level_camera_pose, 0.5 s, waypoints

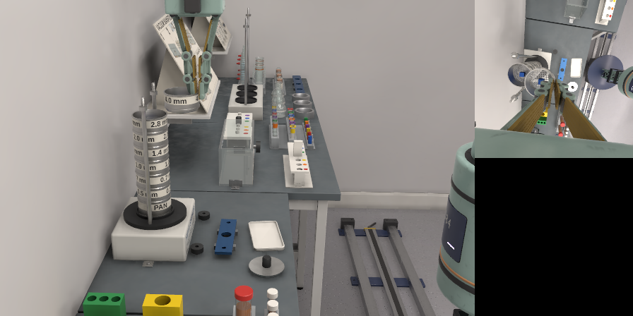R -86 316 1197, 0 100 -1, 100 0 -4, 5. Camera 703, 0 37 93, 100 0 0
R479579549500600499600500496005

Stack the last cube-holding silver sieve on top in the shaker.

R472579549500600500600500492000
